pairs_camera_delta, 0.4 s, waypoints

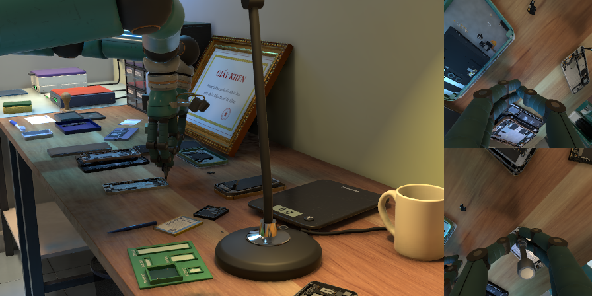R -113 22 1263, 3 97 25, -34 24 -91, 4, tips 0 -10 145, 12 9 146, -12 13 146. L -129 6 1426, -17 98 1, -34 -5 -94, 0, tips 0 6 145, 12 -4 146, -12 -3 146. Base. Camera 391, -2 -97 -25

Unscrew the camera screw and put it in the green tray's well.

R: position x=+0 y=+3 z=+1 grip=-4 thumb thumb_x=+0 thumb_y=+14 thumb_z=-7 index index_x=+0 index_y=-5 index_z=-2 middle middle_x=+0 middle_y=-18 middle_z=-8 | L: position x=+0 y=+0 z=+0 thumb thumb_x=+0 thumb_y=-2 thumb_z=-1 index index_x=+0 index_y=+2 index_z=-1 middle middle_x=+0 middle_y=+2 middle_z=+0 | base forward=+0 left=+0 turn_left=+0.0
